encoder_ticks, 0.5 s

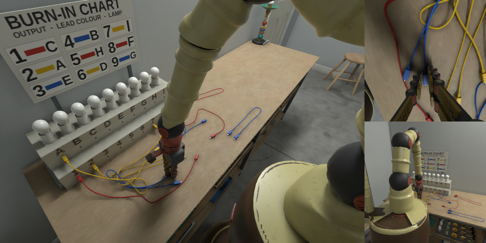R joints 7 16 46 102 1 15 112, 462 -52 19, 1 0 -100, 87 -50 0, 12. Torso joints 221. Base. Camera 279 290 688, 28 -66 -70, -91 -41 2
2128,2229,2574,3211,2056,2220,3323,12,221,0,0,2048

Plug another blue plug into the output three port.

2122,2151,2528,3248,2055,2302,3199,0,221,0,0,2048
